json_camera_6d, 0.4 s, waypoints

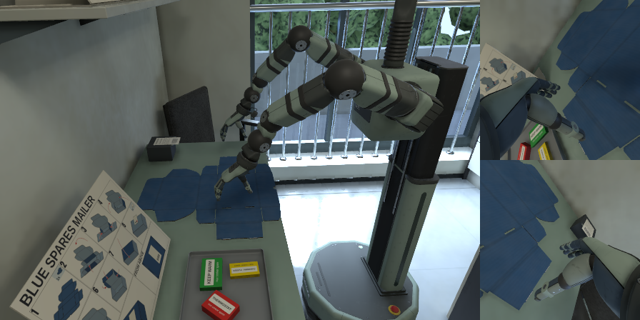R -25 -99 1377, 11 87 48, -99 12 2, 81, tips 13 -10 103, 18 89 104, 3 90 105, -11 90 102. L -18 104 999, 12 87 47, 99 -12 -3, 81, tips 13 10 103, 18 -89 104, 3 -89 105, -11 -90 102. Base. Camera 693, -2 -88 -48
{"right": {"position": [-0.025, -0.099, 1.377], "rotation": [0.040, 0.478, -0.878, -0.993, 0.117, 0.019], "gripper": 0.081, "thumb": [0.013, -0.010, 0.103], "index": [0.018, 0.089, 0.104], "middle": [0.003, 0.090, 0.105], "ring": [-0.011, 0.090, 0.102]}, "left": {"position": [-0.018, 0.104, 0.999], "rotation": [-0.031, -0.475, 0.880, 0.992, -0.123, -0.031], "gripper": 0.081, "thumb": [0.013, 0.010, 0.103], "index": [0.018, -0.089, 0.104], "middle": [0.003, -0.089, 0.105], "ring": [-0.011, -0.090, 0.102]}, "base": [0.000, 0.000, 0.000]}

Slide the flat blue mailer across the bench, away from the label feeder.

{"right": {"position": [-0.065, -0.035, 1.390], "rotation": [0.040, 0.478, -0.877, -0.993, 0.115, 0.017], "gripper": 0.081, "thumb": [0.013, -0.010, 0.103], "index": [0.018, 0.089, 0.104], "middle": [0.003, 0.090, 0.105], "ring": [-0.011, 0.090, 0.102]}, "left": {"position": [-0.042, 0.176, 1.016], "rotation": [-0.030, -0.474, 0.880, 0.992, -0.122, -0.032], "gripper": 0.081, "thumb": [0.013, 0.010, 0.103], "index": [0.018, -0.089, 0.104], "middle": [0.003, -0.089, 0.105], "ring": [-0.011, -0.090, 0.102]}, "base": [0.000, 0.000, 0.000]}
